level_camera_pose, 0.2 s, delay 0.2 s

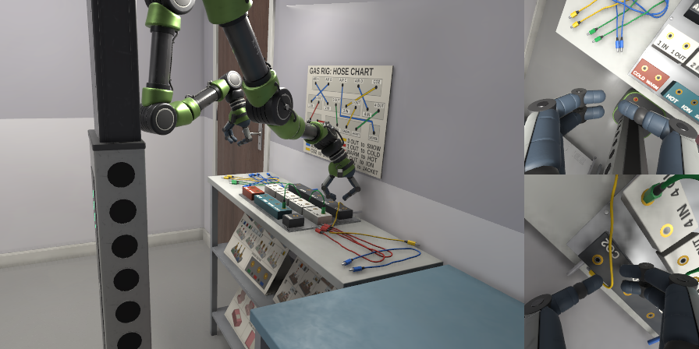R 285 424 1364, 0 100 0, -99 0 16, 21, tips 0 -19 129, 12 18 131, -12 18 130. L -92 272 1562, -12 95 28, 77 27 -57, 16, tips 0 17 129, 12 -16 131, -12 -16 131. Base. Camera 1334, 1 24 97, 100 -3 0
R571606591500600500401500516021t500500500i500500500m500500500 L477568641488595528577527443016t500500500i500500500m500500500 B500500500

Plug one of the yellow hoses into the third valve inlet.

R571611591500600500401500516021
